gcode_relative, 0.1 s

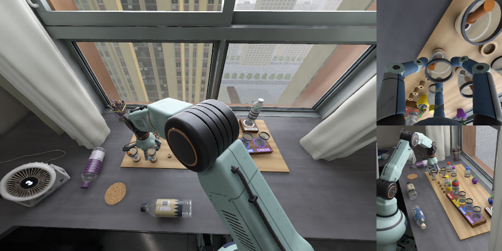R 395 420 93, 0 0 -100, 99 10 0, 52, tips 0 -34 146, 30 17 146, -30 17 146. Base. Camera 55 212 691, 67 1 -74, 2 -100 0

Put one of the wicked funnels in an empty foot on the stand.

G91 G1 X0.0 Y0.0 Z7.0 A0.0 B0.0 C0.0 S36.5
